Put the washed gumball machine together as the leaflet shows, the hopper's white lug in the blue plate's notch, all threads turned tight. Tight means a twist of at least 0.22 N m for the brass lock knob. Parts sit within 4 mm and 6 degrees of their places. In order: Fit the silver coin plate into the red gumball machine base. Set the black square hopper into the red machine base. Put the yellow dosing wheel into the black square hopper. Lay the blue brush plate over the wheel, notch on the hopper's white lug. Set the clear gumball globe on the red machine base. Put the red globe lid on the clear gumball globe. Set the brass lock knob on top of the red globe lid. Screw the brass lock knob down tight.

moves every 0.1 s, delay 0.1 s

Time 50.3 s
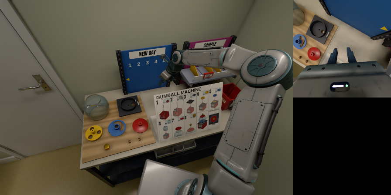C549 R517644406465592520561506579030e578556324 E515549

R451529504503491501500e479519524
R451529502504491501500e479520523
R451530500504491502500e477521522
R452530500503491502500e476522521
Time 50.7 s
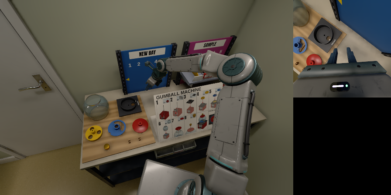C549 R496657406461590519549503587030e568564333 E515549

R455528500503491502500e476522519
R459525500503492501500e477521516
R467521499503494501500
R474516499502495501500
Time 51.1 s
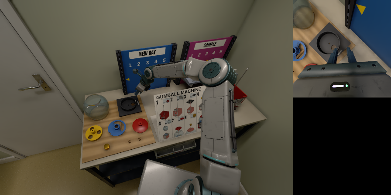C549 R479667406457589517539501592030e559573340 E515549

R483510500
R492505500501498500500
hold
R501500500500500500500
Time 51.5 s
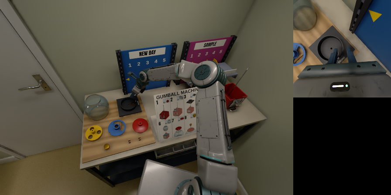C549 R474670406456588517536500593030e555575342 E515549

hold
R499505501500500500496
R496513502
R494519503
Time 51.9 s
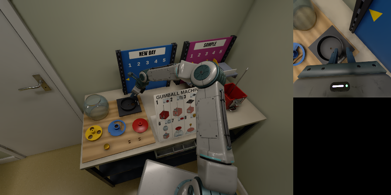C549 R474672406457588517536500593026e554577343 E515549

R494520503
R495518502
R496516502
R496513502
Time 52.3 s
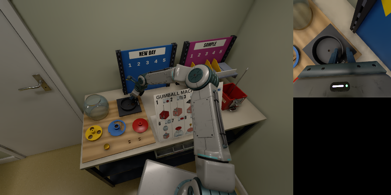C549 R472680407457588517536500593026e551582345 E515549

R496512501
R498509501
hold
R500501500
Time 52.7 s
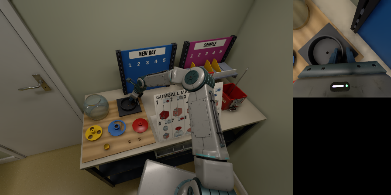C549 R470684408457588517536500593026e550584346 E515549

R500500500500500500474
Re504503501
hold
hold
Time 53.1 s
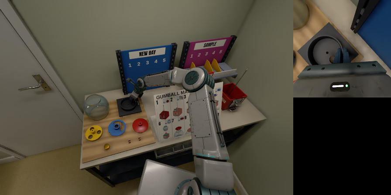C549 R470684408456588517536500593006e551586346 E515549

hold
hold
R500489499
R501478500500501500500
R507468501501503501500
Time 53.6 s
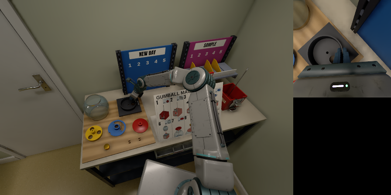C549 R471681407457589517536499593006e551583345 E515549

R515466501501505501500
R526463501502509501500e509461481
R534462502503512501500e504452474
R540460503505514500500e501450470
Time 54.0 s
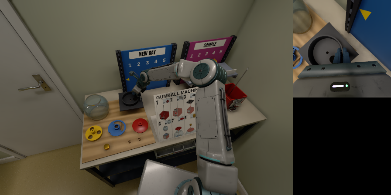C549 R480666409458587525547497588006e554567337 E515549

R542459504505514500500e501453468
R543459504505514500500e501458467
R543460503504515501500e501463467
R544461503504515501500
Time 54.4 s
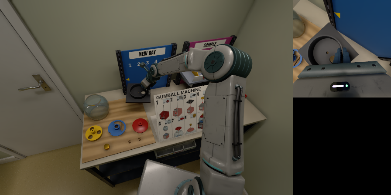C549 R498649411465585540565491576006e555549324 E515549

R545462504505515501500
R546464504505514500500e500474470
R547465503505514500500
R548467503503514500500
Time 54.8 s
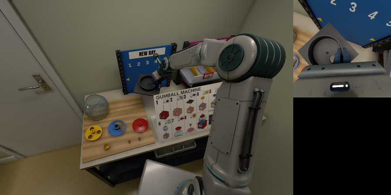C549 R517634413474581552579486560006e556538311 E515549

R551470503502515501500
R552472504501514501500
R552473503500514501500
R553475503500514500500
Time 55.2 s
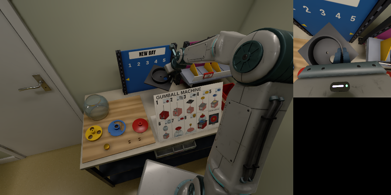C549 R541621414486580558591486540006e558533303 E515549

R554477502500514500500
R555479503501514500500
R556480502500514501500
R556482502500514501500
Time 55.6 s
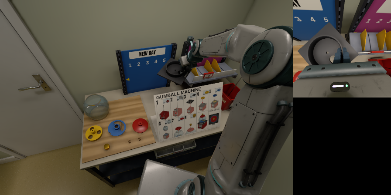C549 R561614416497580560596486524006e559531299 E515549

R556483501500514501500
R557484499501514500500
R557485497500515501500
R556488495498514503500
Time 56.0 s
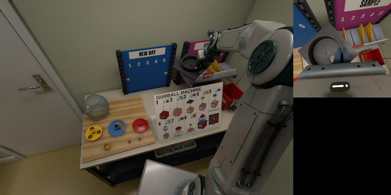C549 R584608416508580559599487504006e562531299 E515549

R556490494497512504500
R557493492497512505500
R557495490496513505500
R556497489496513505500
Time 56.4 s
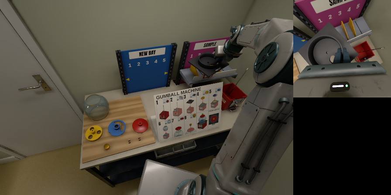C549 R608605413513584553599493486006e568534302 E515549

R554499488496512505500
R550499488497511505500
R544499490497510504500
R535499492497508503500
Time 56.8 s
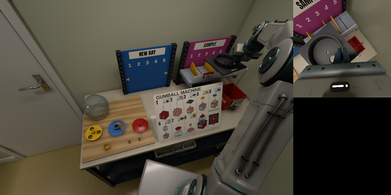C549 R629604409516587546596498470006e576539306 E515549

R525499494498506503500
R514499496500504502500
hold
hold
